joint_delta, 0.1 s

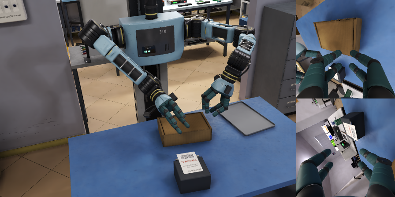R joints 118 18 -142 101 3 -43 -18, 657 -52 876, 90 30 -31, -40 34 -85, 66, tips 19 -42 131, 19 41 131, -19 41 131, -19 -41 131. L joints 89 35 -87 74 111 -71 -62, 584 95 858, 6 -51 -86, 13 86 -50, 19, tips 19 18 131, 19 -17 132, -19 -17 131, -19 17 131. Torso joints 550. Base. Camera 1437 -310 1461, -85 16 -50, 22 97 -7

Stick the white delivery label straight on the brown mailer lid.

R481406510431706422285501i500500500m500500500r500500500 L499501499503500501501500t500500500i500500500m500499500r500501500 B500500500
